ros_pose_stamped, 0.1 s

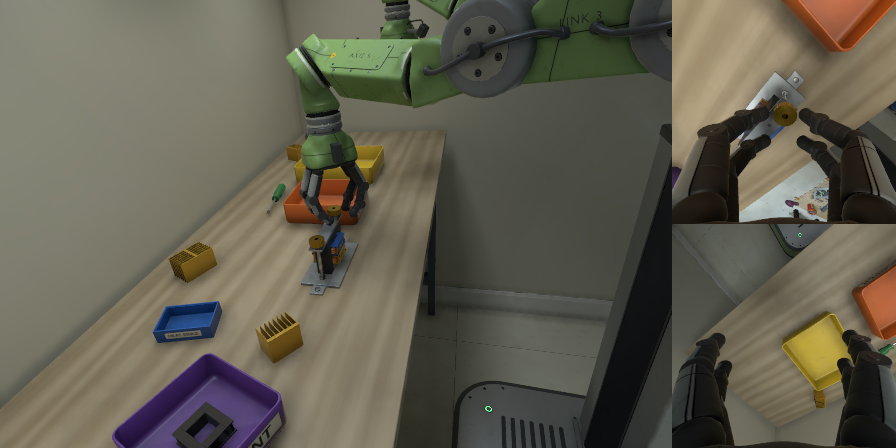R 408 -431 229, 0 0 -100, 55 84 0, 126, tips 18 -74 147, 18 74 147, -18 74 147, -18 -74 147. L 451 2 94, -5 5 -100, -75 -66 0, 32, tips 18 24 147, 18 -24 146, -18 -23 147, -18 24 146. Base. Camera 212 621 435, 32 -81 -49, -95 -31 -11
right_pose: {position: {x: 0.4080, y: -0.4310, z: 0.2288}, orientation: {x: -0.285, y: -0.959, z: -0.001, w: 0.002}}
right_gripper: {position: 0.1261}
right_thumb: {thumb_x: 0.0184, thumb_y: -0.0738, thumb_z: 0.1467}
right_index: {index_x: 0.0184, index_y: 0.0737, index_z: 0.1467}
right_middle: {middle_x: -0.0184, middle_y: 0.0737, middle_z: 0.1467}
right_ring: {ring_x: -0.0184, ring_y: -0.0737, ring_z: 0.1467}
left_pose: {position: {x: 0.4506, y: 0.0016, z: 0.0940}, orientation: {x: -0.911, y: 0.412, z: 0.033, w: 0.015}}
left_gripper: {position: 0.0322}
left_thumb: {thumb_x: 0.0181, thumb_y: 0.0238, thumb_z: 0.1465}
left_index: {index_x: 0.0184, index_y: -0.0244, index_z: 0.1465}
left_middle: {middle_x: -0.0184, middle_y: -0.0235, middle_z: 0.1466}
left_ring: {ring_x: -0.0184, ring_y: 0.0238, ring_z: 0.1463}
base: {forward: 0.0000, left: 0.0000, turn_left: 0.000}

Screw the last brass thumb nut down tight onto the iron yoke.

right_pose: {position: {x: 0.4081, y: -0.4311, z: 0.2288}, orientation: {x: -0.285, y: -0.959, z: -0.001, w: 0.002}}
right_middle: {middle_x: -0.0184, middle_y: 0.0736, middle_z: 0.1467}
left_pose: {position: {x: 0.4453, y: -0.0065, z: 0.0936}, orientation: {x: -0.984, y: 0.173, z: 0.036, w: 0.007}}
left_gripper: {position: 0.0251}
left_thumb: {thumb_x: 0.0181, thumb_y: 0.0183, thumb_z: 0.1465}
left_index: {index_x: 0.0184, index_y: -0.0189, index_z: 0.1465}
left_middle: {middle_x: -0.0184, middle_y: -0.0180, middle_z: 0.1466}
left_ring: {ring_x: -0.0184, ring_y: 0.0188, ring_z: 0.1463}
base: {forward: -0.0001, left: 0.0001, turn_left: 0.000}
